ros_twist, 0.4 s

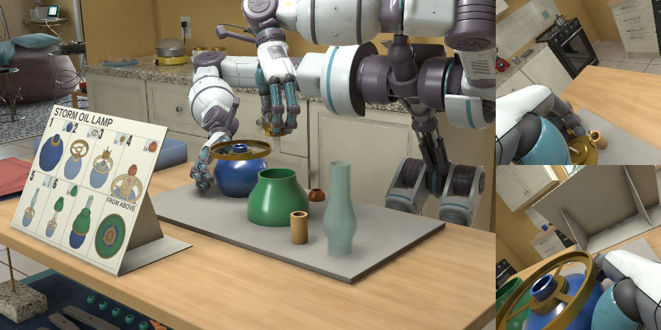R 641 -239 916, 23 87 -45, 97 -25 0, 119, tips 22 -33 140, 30 149 140, 6 149 142. L 790 -23 1101, 1 -1 -100, -58 -81 0, 50, tips 22 -23 154, 34 -93 155, 9 -94 154. Camera 1973 732 1418, -79 -55 -28, -56 82 -4

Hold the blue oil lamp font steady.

right_twist: {linear: {x: 0.001, y: 0.002, z: -0.001}, angular: {x: 0.00, y: 0.00, z: 0.00}}
right_gripper: {position: 0.119}
right_thumb: {thumb_x: 0.000, thumb_y: 0.017, thumb_z: 0.011}
right_index: {index_x: 0.000, index_y: -0.033, index_z: 0.023}
right_middle: {middle_x: 0.000, middle_y: -0.037, middle_z: 0.022}
left_twist: {linear: {x: -0.172, y: -0.231, z: 0.018}, angular: {x: 0.00, y: 0.01, z: 0.41}}
left_gripper: {position: 0.035}
left_thumb: {thumb_x: 0.000, thumb_y: 0.000, thumb_z: 0.000}
left_index: {index_x: 0.000, index_y: 0.000, index_z: 0.000}
left_middle: {middle_x: 0.000, middle_y: 0.000, middle_z: 0.000}
